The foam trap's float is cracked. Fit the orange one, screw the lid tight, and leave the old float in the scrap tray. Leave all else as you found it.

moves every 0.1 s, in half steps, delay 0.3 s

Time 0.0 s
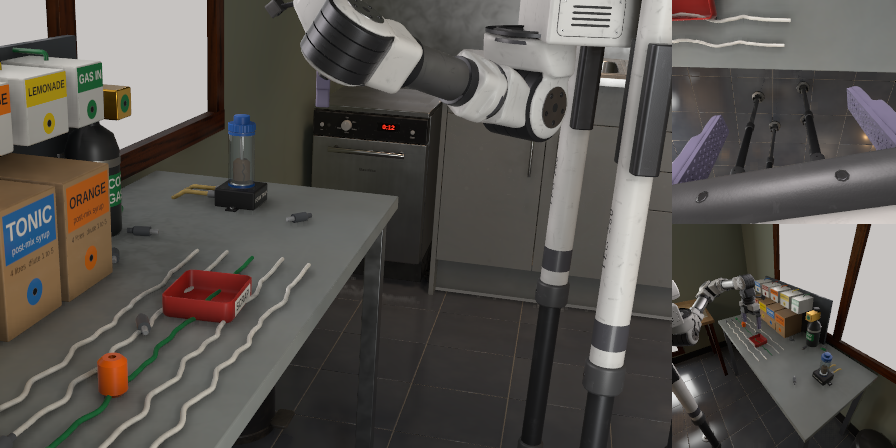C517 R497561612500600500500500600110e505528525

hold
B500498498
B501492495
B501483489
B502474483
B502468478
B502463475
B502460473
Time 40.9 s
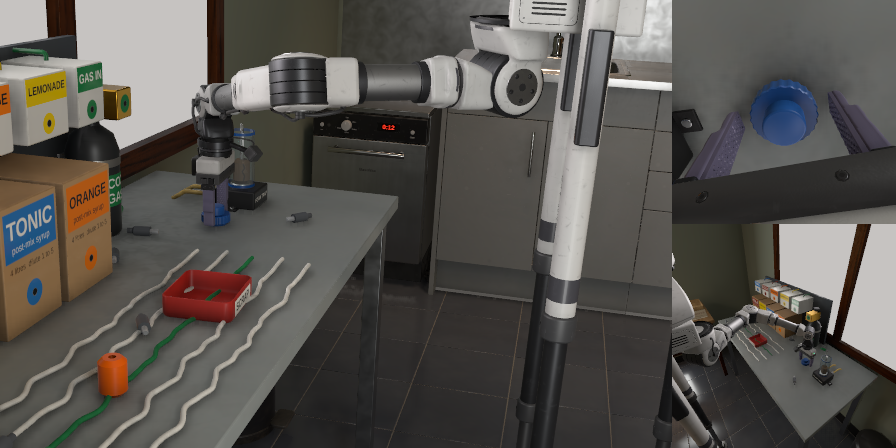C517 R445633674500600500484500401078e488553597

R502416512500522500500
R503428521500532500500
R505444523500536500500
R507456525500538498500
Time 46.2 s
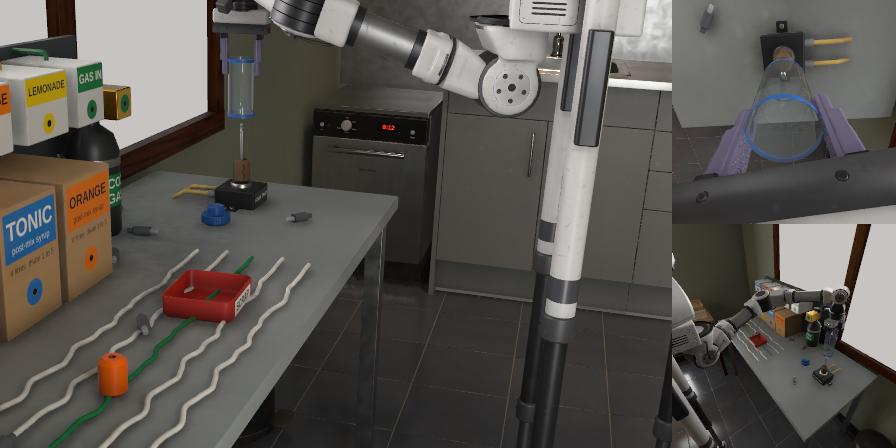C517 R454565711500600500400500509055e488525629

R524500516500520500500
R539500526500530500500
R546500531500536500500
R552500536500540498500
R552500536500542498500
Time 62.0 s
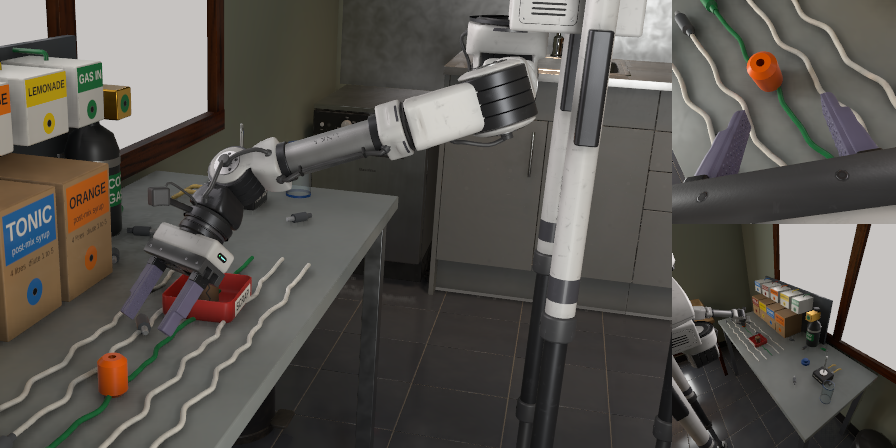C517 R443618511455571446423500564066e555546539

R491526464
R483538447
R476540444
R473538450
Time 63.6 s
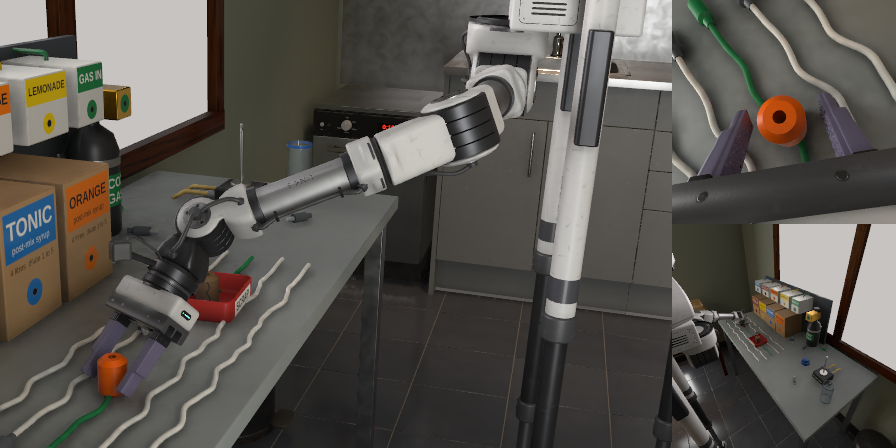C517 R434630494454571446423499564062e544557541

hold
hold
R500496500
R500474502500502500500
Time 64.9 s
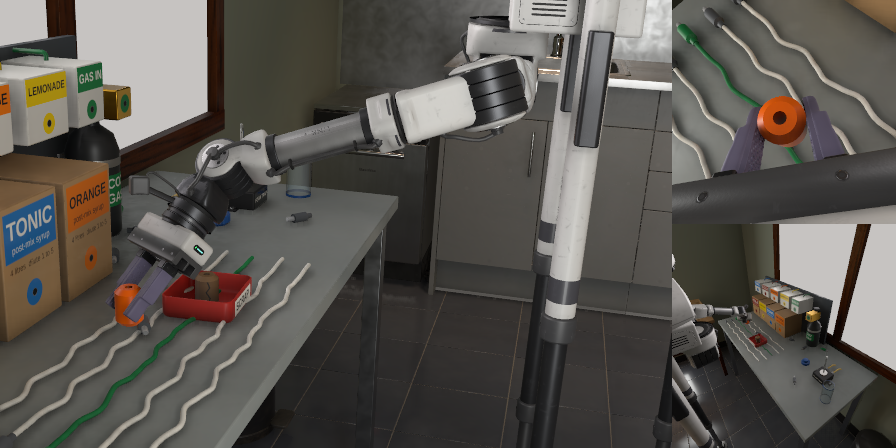C517 R435614512448571452432500573035e552545539

R507478622502526500500e506486501
R509478622500524500500
R509478622500524500500
R508480616500522500500
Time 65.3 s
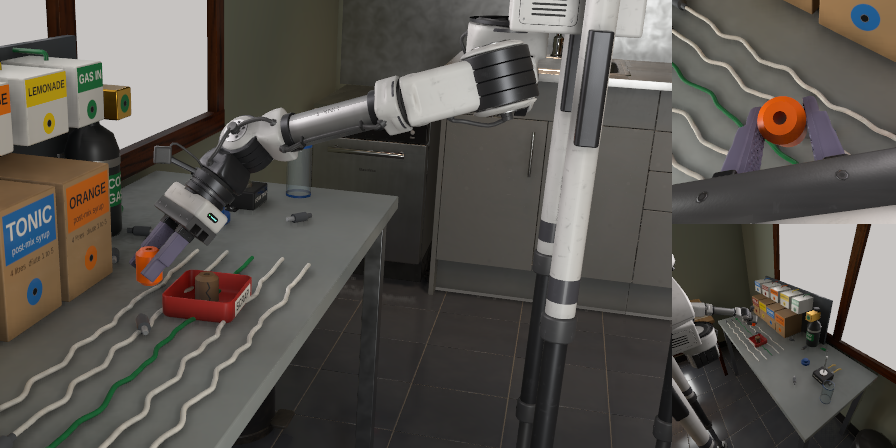C517 R436609540440571463447500585035e555540539

R504486575500514500500
R502496531
R499502504502502498500
hold
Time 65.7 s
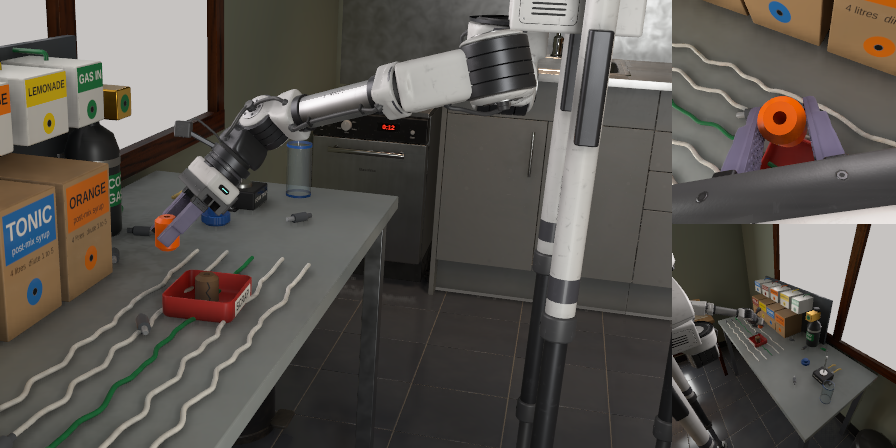C517 R438605563435570472461500592035e554537540

hold
hold
R504490545500510502500
R507482594500518502500
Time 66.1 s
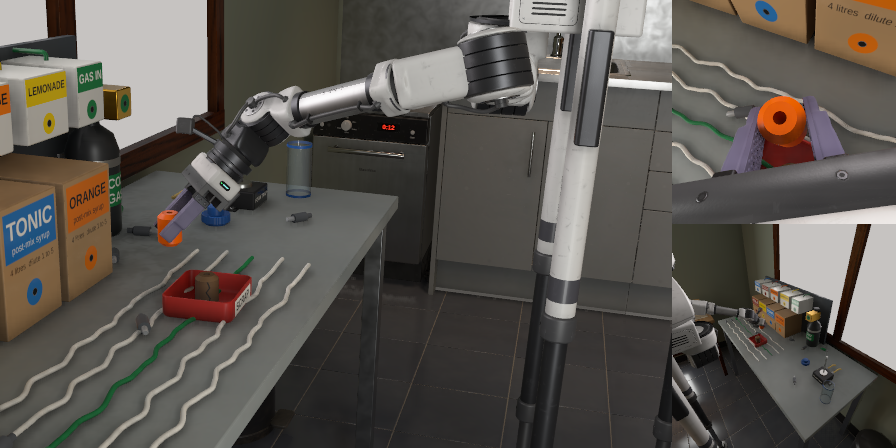C517 R438605565435571474463500593035e553536540

R509476624498524500500
R509478624500524500500
R509478622500524500500
R509478622500524500500
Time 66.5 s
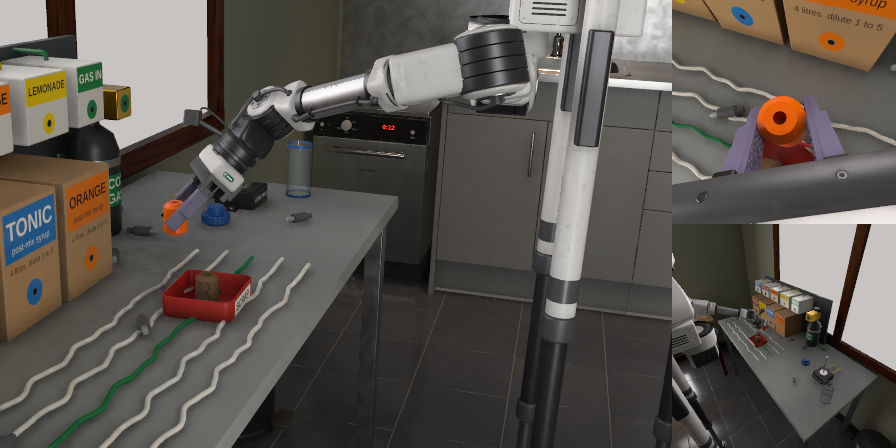C517 R439603576432570479470500595035e552535541

R509478622500524498500e451492519
R509478622500524500500e449496521
R511478625502524500500e443492528
R511478623500524500500e438486536
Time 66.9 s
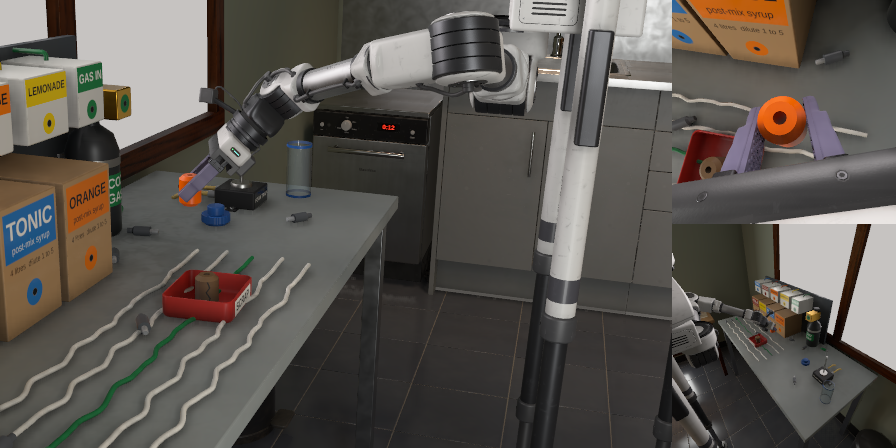C517 R441598601430571490486500599035e544532544

R511478623500526500500
R509478622500526500500
R509478622500524500500
R509478622500524500500
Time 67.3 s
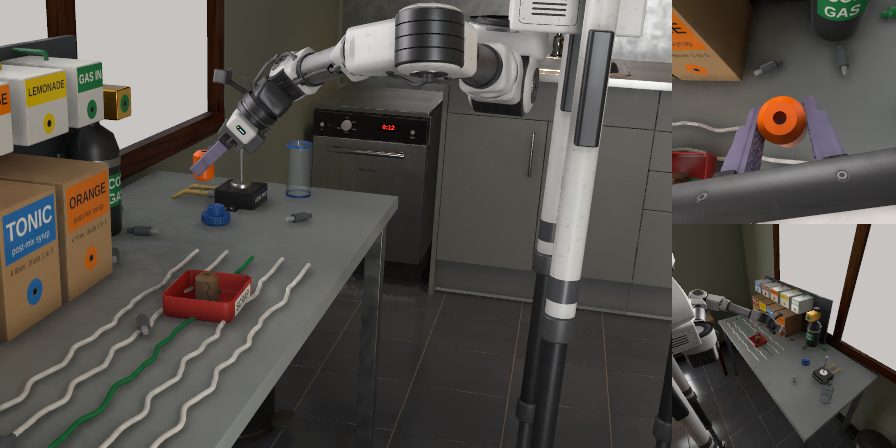C517 R443594626429571501502500600035e533530550

R511478623500524500500
R511478621502524500500
R511478621500524500500
R511480623500524500500
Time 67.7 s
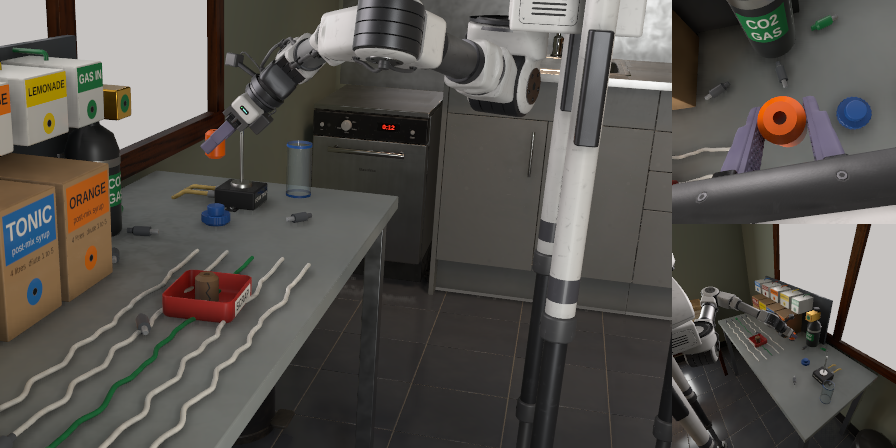C517 R445590650431571513519500598035e519527559

R511478623500524500500
R511480621502524500500
R512484617500524500500
R511490611500522500500
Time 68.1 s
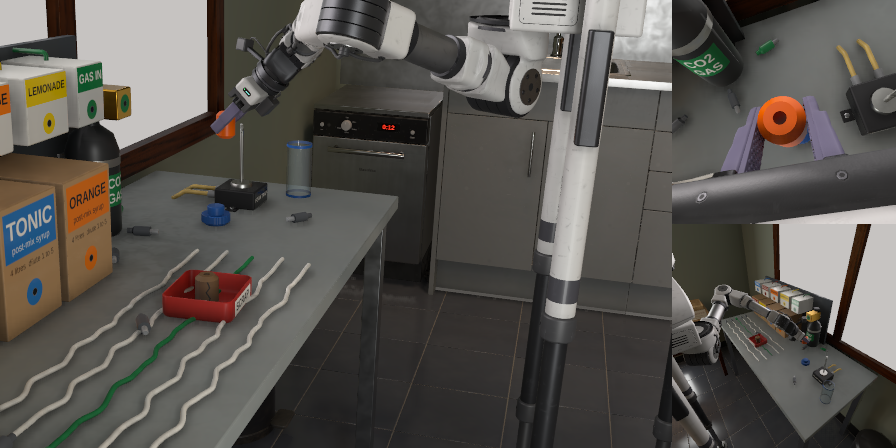C517 R447586675434571524535500594035e507525572

R510498598500520500500e463512565
R508504584502518500500
R506508570502514500500
R506508559500512500500
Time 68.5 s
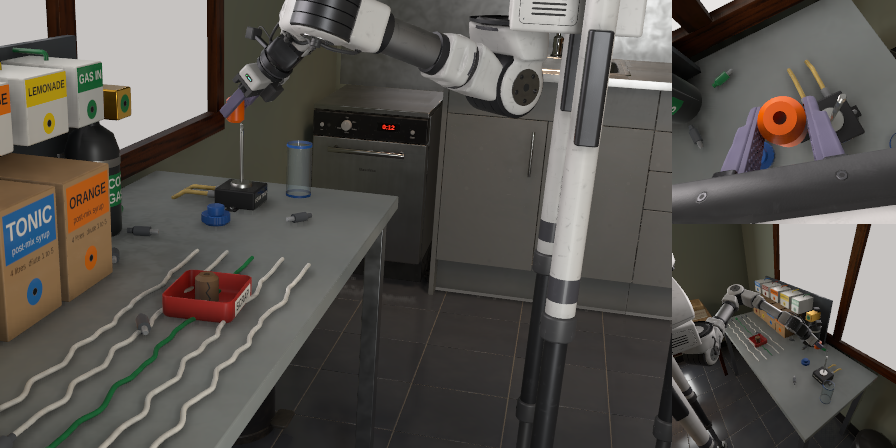C517 R450583698439571534549500587035e497524588

R505506537
R502504514
hold
hold
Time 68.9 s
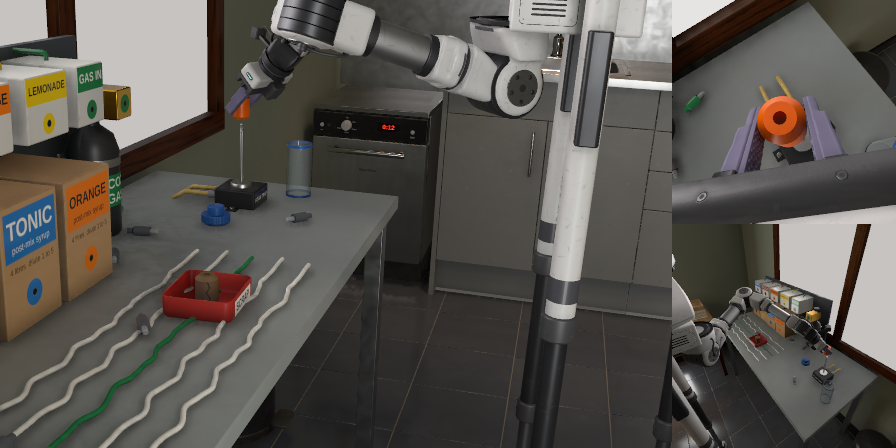C517 R451584712442571540557500582035e492527598

R500500500
R500502500
R500508500
R500514500
R502516500
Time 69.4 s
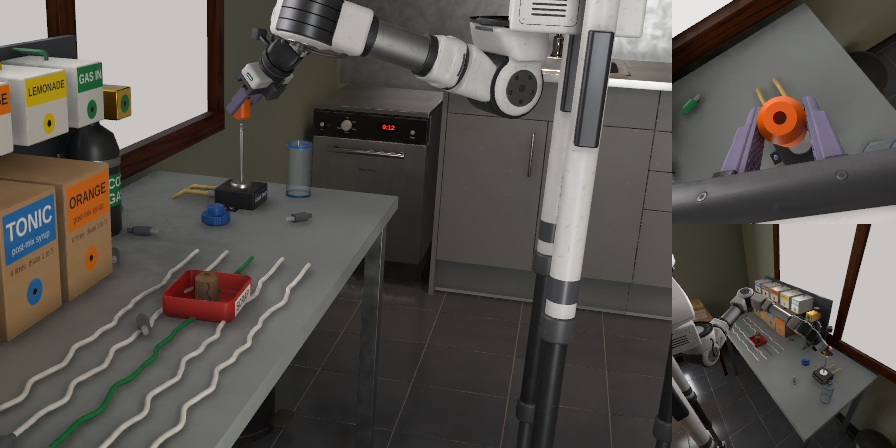C517 R451584713442571541558500582035e491527600

R502514500
R500514500
R500512500
hold
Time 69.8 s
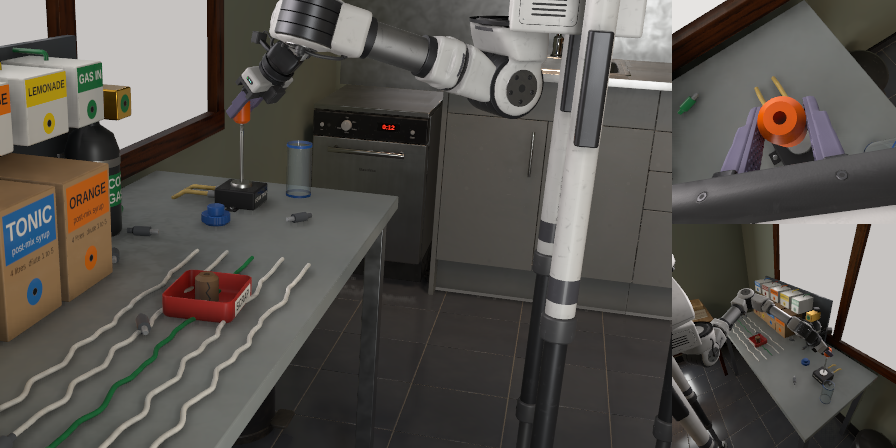C517 R451587713442571540558500582035e491528600

hold
hold
R500524500
R498548500
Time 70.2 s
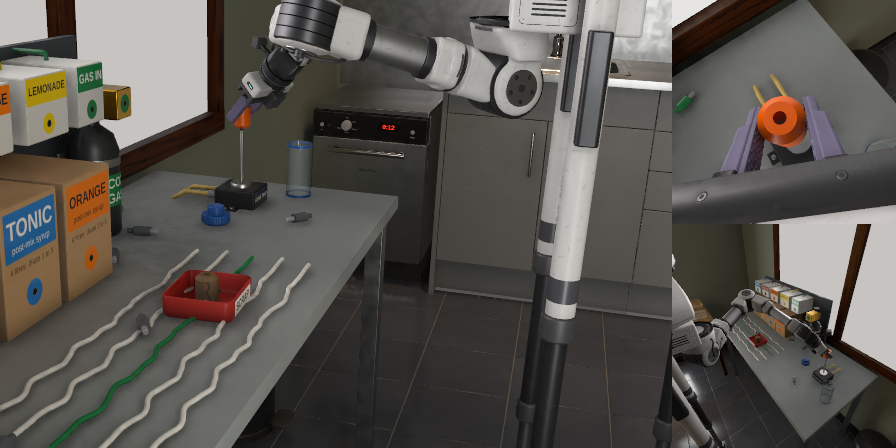C517 R451589713442571541558500582035e490530600

R500568500
R500570500
R500574500
R500574500
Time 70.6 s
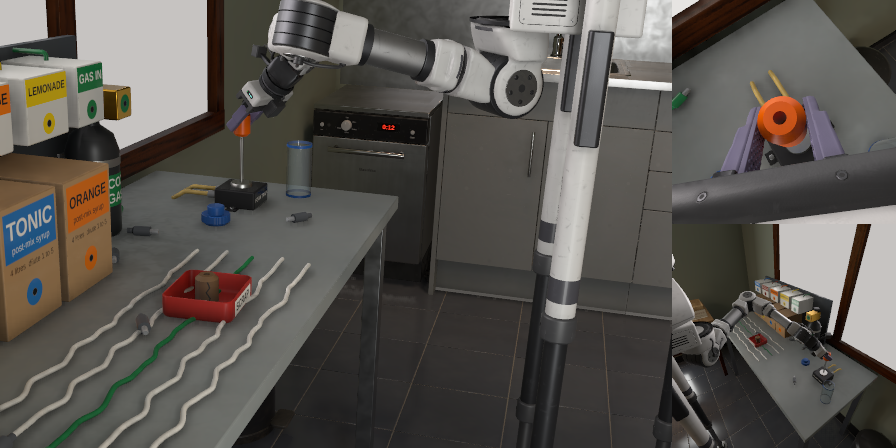C517 R451595713442571540557500582035e490532600

R500572500
R500564500500502500500
R500548500
R500532498
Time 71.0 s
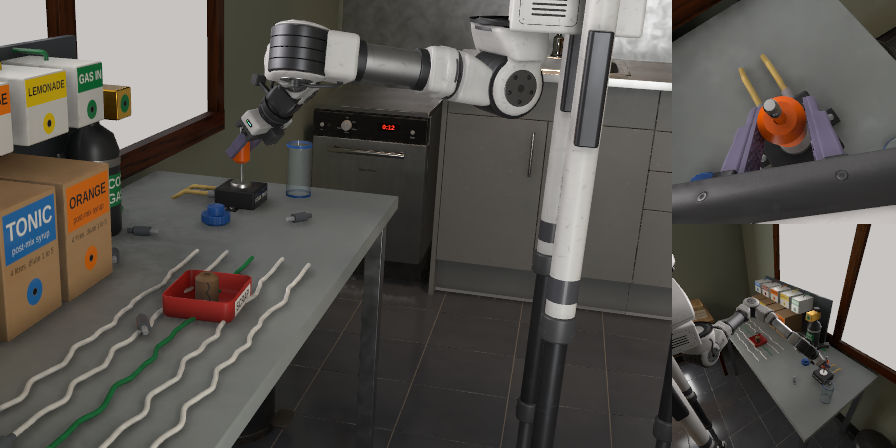C517 R451609712442571540557500582035e487541602

R500516500
hold
hold
R500502500500500500527
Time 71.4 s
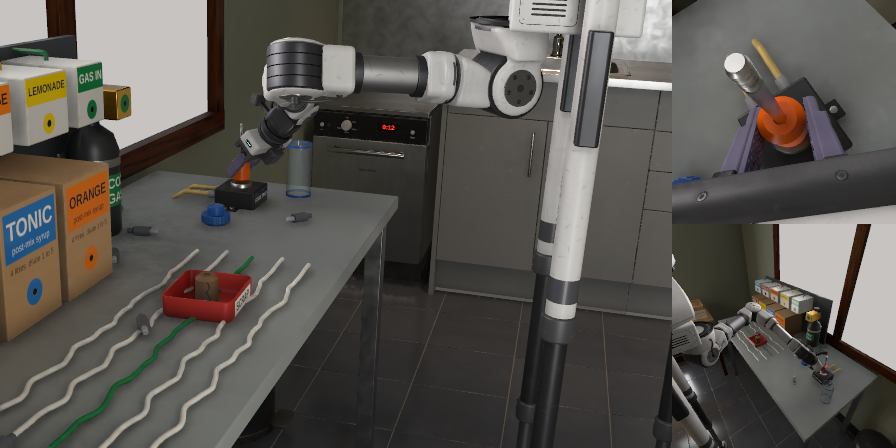C517 R451618712443571541558500581035e486548602

hold
hold
hold
hold
hold
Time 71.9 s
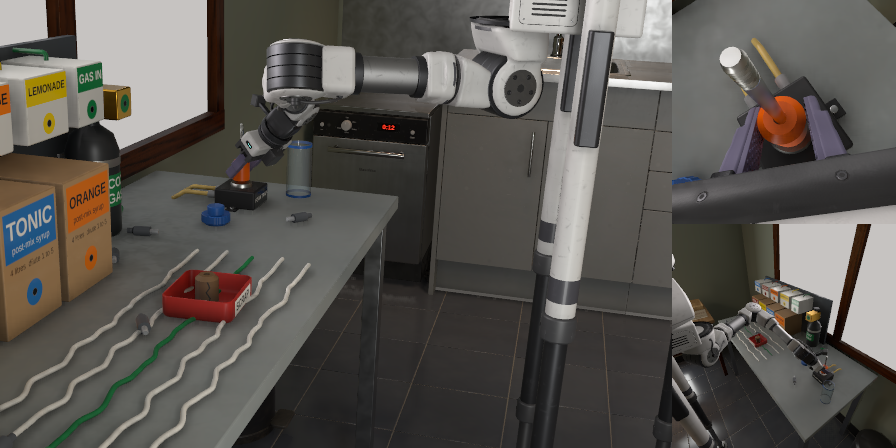C517 R451619712442571541558500581044e486549603

R509490493
R527474482
R547454468500498498500
R566436463499496496500e517454466
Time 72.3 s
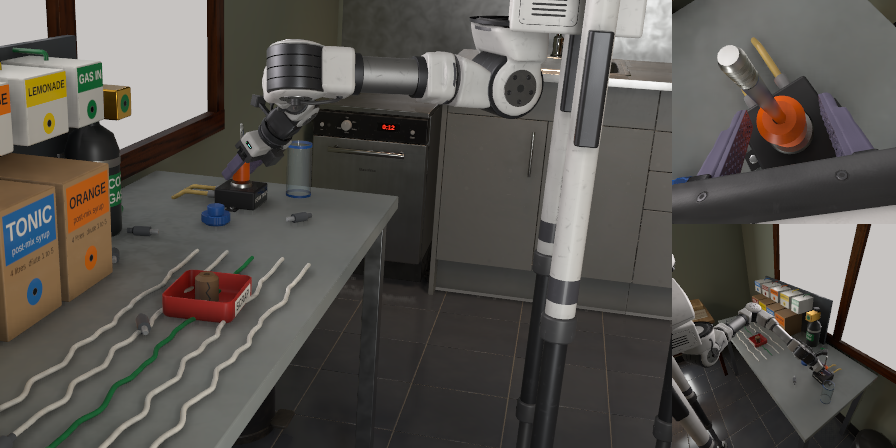C517 R451619712442571541558500581062e486549603

R568436475493490489520e510450489
R558444502487482480500
R549458525484476473500
R543468536482474471500
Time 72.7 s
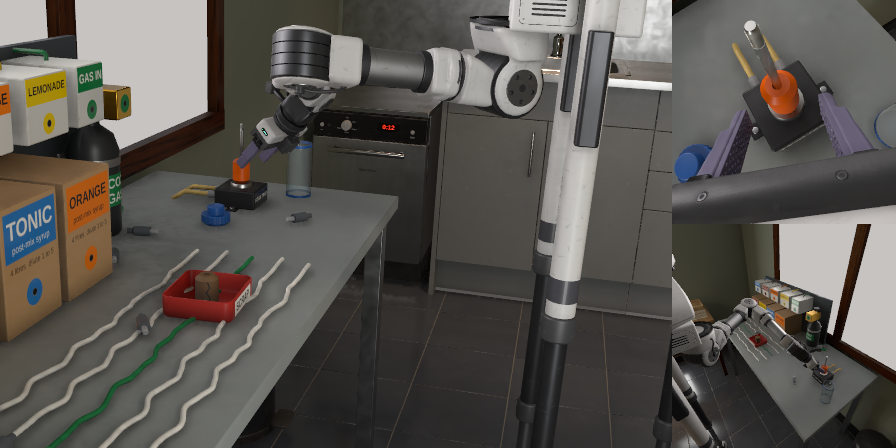C517 R461609706443572539557500582062e489543597

R541476538484474469500
R541480540486476470500
R543484538488476470500
R545486541488474468500
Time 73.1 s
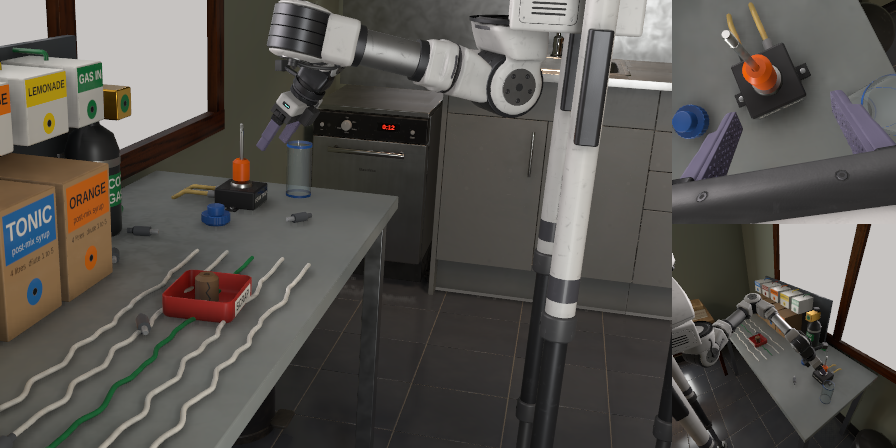C517 R470602710450583525545500589082e487534607

R543490540490474468500
R543494540492474469500
R543498540494476469500
R544502543495476467500
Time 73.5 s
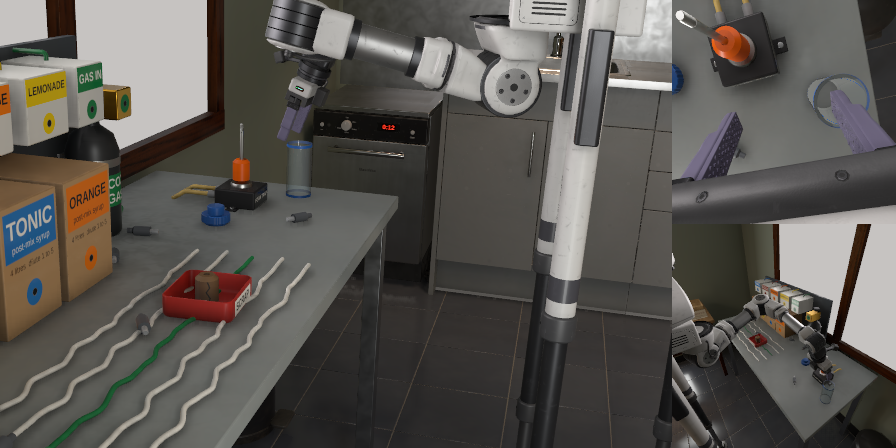C517 R480598719469595508526500597082e486532623

R541506540496478469500
R534506533497480475500
R523504521500486484500
R513502510
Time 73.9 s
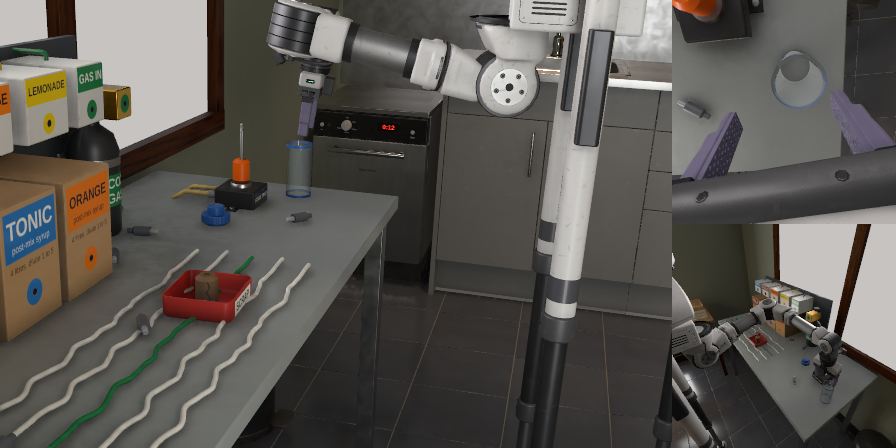C517 R488597727490600501509500600082e485535635

R502502502500498498500
R500500500
hold
R498502500
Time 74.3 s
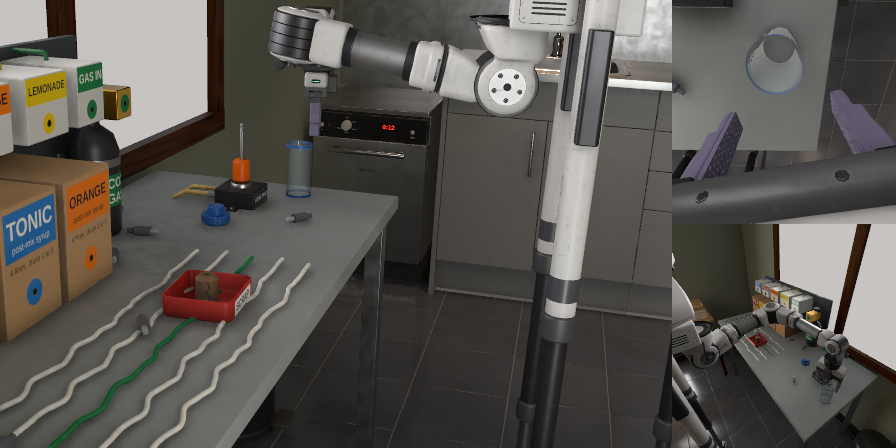C517 R493598731500600500501500600082e485539640

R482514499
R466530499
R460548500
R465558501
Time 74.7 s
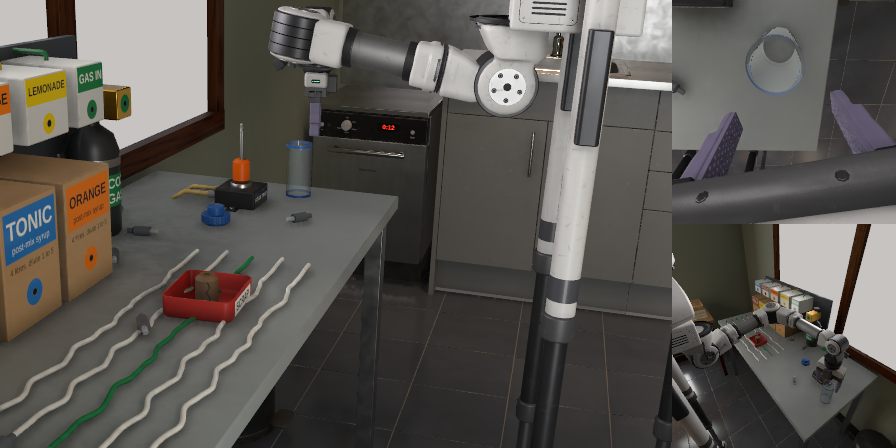C517 R492598731500600500501500600082e485539641

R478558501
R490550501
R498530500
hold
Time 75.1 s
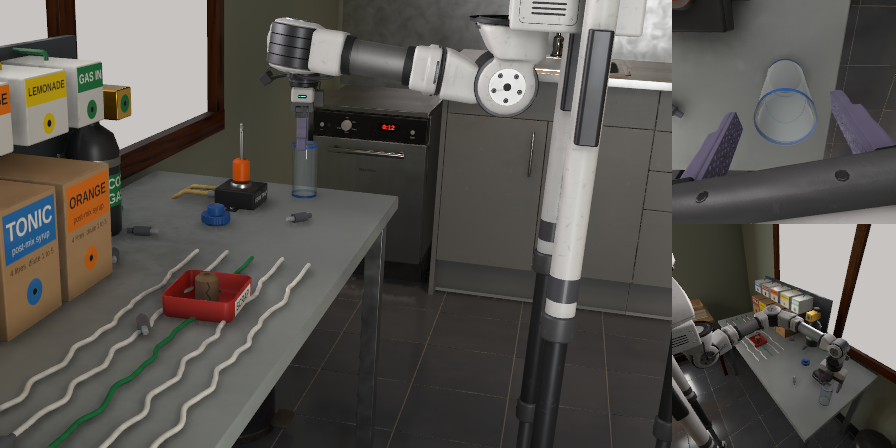C517 R485608731500600500501500600082e485543641

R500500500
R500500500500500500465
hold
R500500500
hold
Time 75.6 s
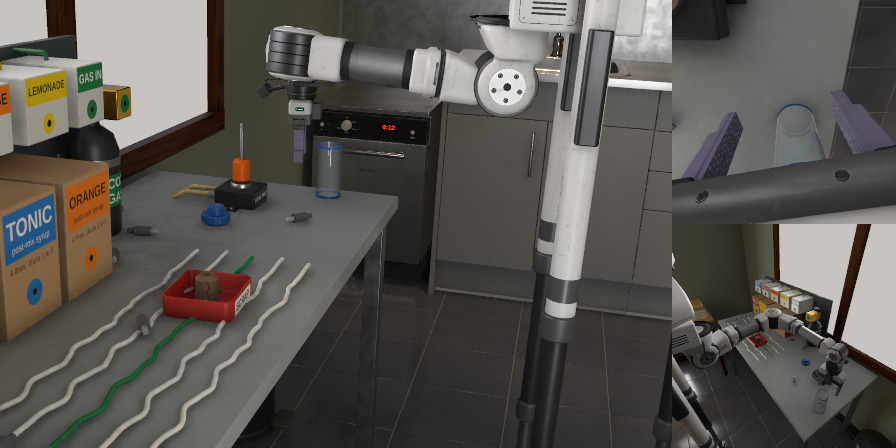C517 R484613731500600500501500600082e484547641

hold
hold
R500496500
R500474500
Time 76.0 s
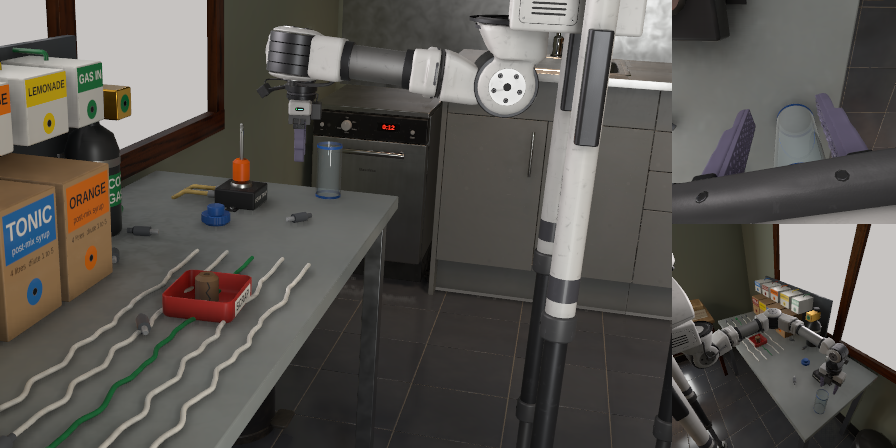C517 R484613731500600500501500600050e484547641

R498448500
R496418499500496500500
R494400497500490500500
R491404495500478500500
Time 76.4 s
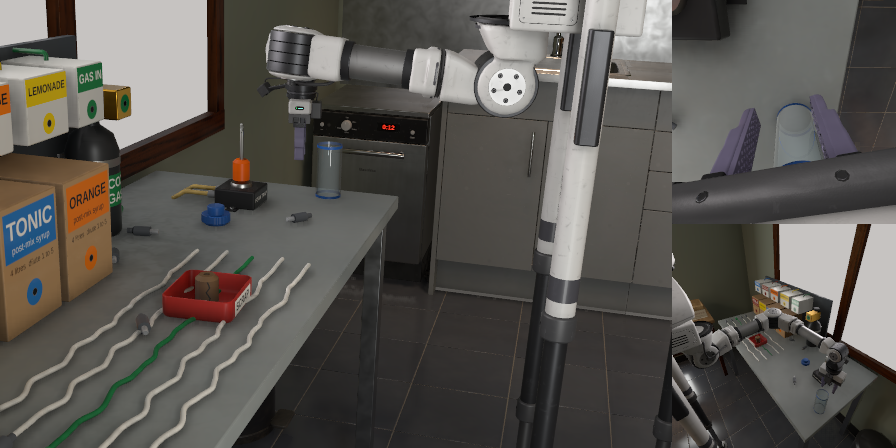C517 R484612731500600500501500600047e484546641

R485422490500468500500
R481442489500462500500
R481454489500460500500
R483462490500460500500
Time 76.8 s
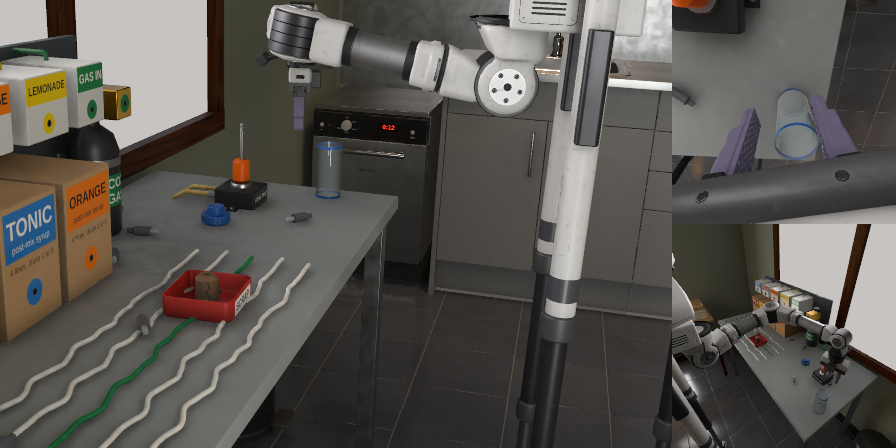C517 R483594731500600500494500600047e485537640

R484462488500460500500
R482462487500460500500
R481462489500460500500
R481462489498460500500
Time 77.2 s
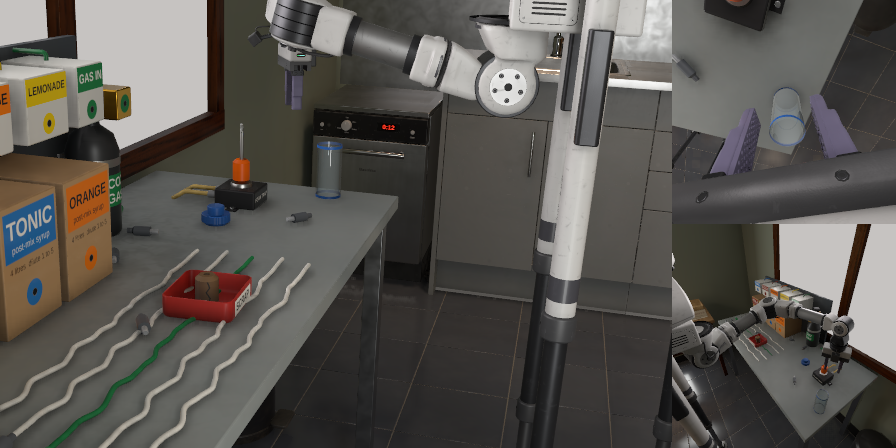C517 R480584728500600500468500595047e486531638

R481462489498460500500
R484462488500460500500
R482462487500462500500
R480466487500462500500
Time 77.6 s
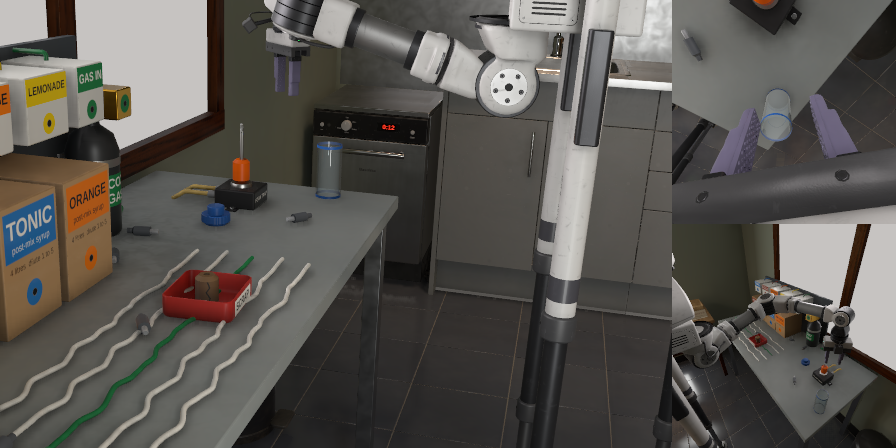C517 R476576726500600500443500582047e488527636

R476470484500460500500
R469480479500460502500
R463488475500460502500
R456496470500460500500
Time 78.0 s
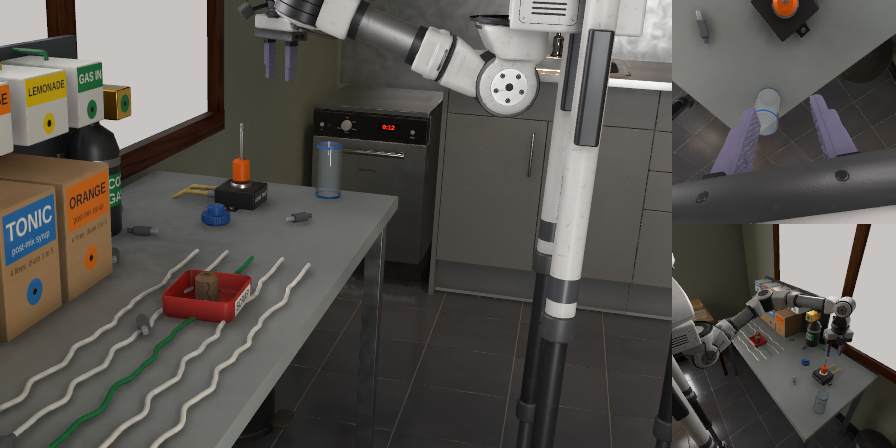C517 R473568724500600500423500564047e489522635

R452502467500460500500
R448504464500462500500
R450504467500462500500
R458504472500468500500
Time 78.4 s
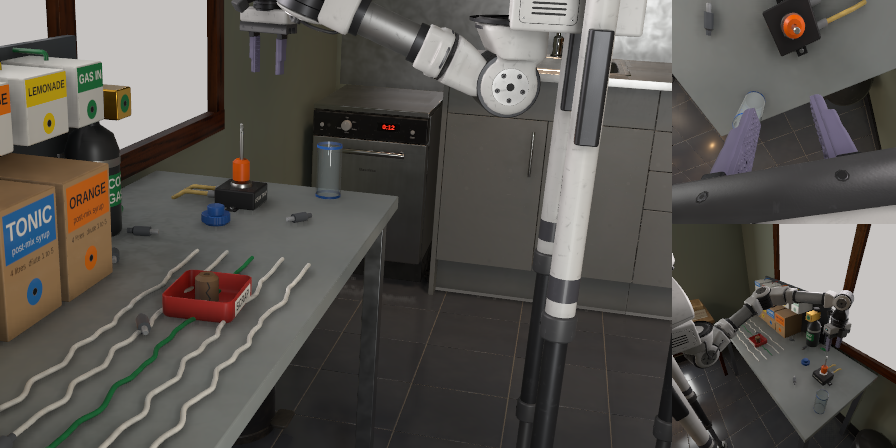C517 R466565719500600500408500540047e490520632

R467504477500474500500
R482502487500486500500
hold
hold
